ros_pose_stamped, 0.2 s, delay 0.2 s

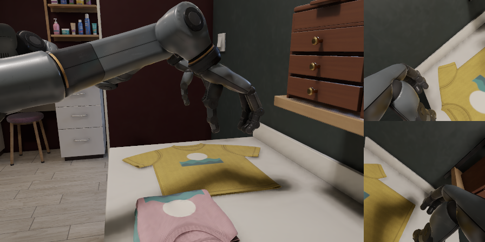R 715 -36 155, -1 0 -100, 95 32 -1, 44, tips 17 17 124, 26 77 124, 6 78 124, -15 78 121. L 616 271 154, -1 0 -100, -95 -32 1, 46, tips 17 -15 123, 26 -77 125, 6 -78 124, -15 -78 121. Base. Camera 706 -634 310, -15 96 -24, 99 15 -1
right_pose: {position: {x: 0.7152, y: -0.0360, z: 0.1553}, orientation: {x: -0.581, y: -0.814, z: 0.002, w: 0.004}}
right_gripper: {position: 0.0435}
right_thumb: {thumb_x: 0.0166, thumb_y: 0.0171, thumb_z: 0.1238}
right_index: {index_x: 0.0262, index_y: 0.0766, index_z: 0.1245}
right_middle: {middle_x: 0.0056, middle_y: 0.0776, middle_z: 0.1241}
right_ring: {ring_x: -0.0154, ring_y: 0.0780, ring_z: 0.1212}
left_pose: {position: {x: 0.6156, y: 0.2705, z: 0.1536}, orientation: {x: 0.813, y: -0.582, z: -0.003, w: 0.001}}
left_gripper: {position: 0.0455}
left_thumb: {thumb_x: 0.0167, thumb_y: -0.0153, thumb_z: 0.1235}
left_index: {index_x: 0.0263, index_y: -0.0768, index_z: 0.1248}
left_middle: {middle_x: 0.0056, middle_y: -0.0780, middle_z: 0.1244}
left_ring: {ring_x: -0.0153, ring_y: -0.0778, ring_z: 0.1211}
base: {forward: 0.0000, left: 0.0000, turn_left: 0.000}

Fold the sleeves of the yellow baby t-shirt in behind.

right_pose: {position: {x: 0.7463, y: -0.0131, z: 0.1095}, orientation: {x: -0.564, y: -0.826, z: 0.000, w: 0.003}}
right_gripper: {position: 0.0444}
right_thumb: {thumb_x: 0.0165, thumb_y: 0.0163, thumb_z: 0.1238}
right_index: {index_x: 0.0261, index_y: 0.0770, index_z: 0.1245}
right_middle: {middle_x: 0.0056, middle_y: 0.0778, middle_z: 0.1242}
right_ring: {ring_x: -0.0157, ring_y: 0.0778, ring_z: 0.1212}
left_pose: {position: {x: 0.6468, y: 0.2633, z: 0.1069}, orientation: {x: 0.825, y: -0.565, z: -0.001, w: -0.001}}
left_gripper: {position: 0.0450}
left_thumb: {thumb_x: 0.0171, thumb_y: -0.0160, thumb_z: 0.1236}
left_index: {index_x: 0.0265, index_y: -0.0770, index_z: 0.1249}
left_middle: {middle_x: 0.0056, middle_y: -0.0778, middle_z: 0.1247}
left_ring: {ring_x: -0.0156, ring_y: -0.0781, ring_z: 0.1211}
